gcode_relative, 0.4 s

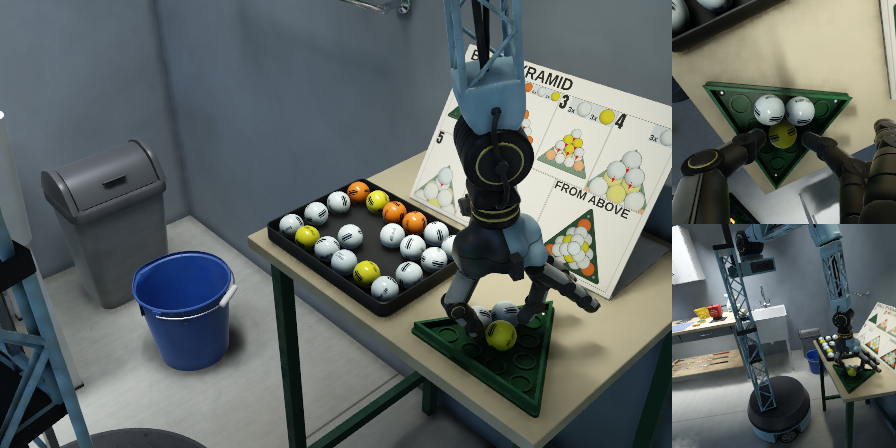R 382 -567 57, 10 -9 -99, 76 -64 14, 47, tips 0 -36 176, 30 117 163, 0 34 178, -30 119 162. Camera -353 -852 736, 66 51 -56, 59 -80 -3

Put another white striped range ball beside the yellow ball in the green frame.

G91 G1 X24.8 Y47.5 Z31.7 A-0.5 B-1.0 C-1.4 S46.8
M100 (index) 0.0 0.5 -0.9
M100 (ring) 0.0 0.6 -1.1
